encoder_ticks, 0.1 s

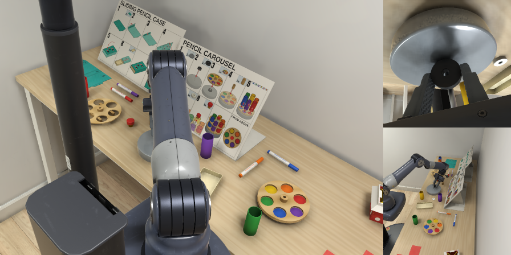R joints -51 76 39 0 100 0, 379 402 60, -35 -45 -82, 78 -63 0, 39. Torso joints 538. Base. Camera -310 -324 907, 59 50 -63, 69 -72 7
1462,2909,2491,2048,3186,2052,39,538,0,0,2048

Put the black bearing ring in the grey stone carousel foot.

1461,2852,2574,2046,3070,2054,35,538,0,0,2048
